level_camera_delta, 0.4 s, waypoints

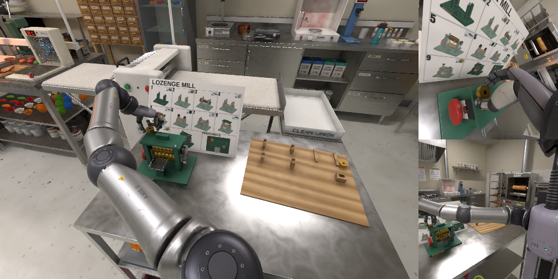R -222 434 580, -1 100 0, 91 1 41, 36, tips 12 14 104, 20 63 105, 5 63 105, -8 34 52. Base. Head -78 40. Camera 597, 0 64 76, 100 0 0

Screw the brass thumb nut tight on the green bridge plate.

R499500500500449500499t501501500i500500500m500500500r500500503 B500500500
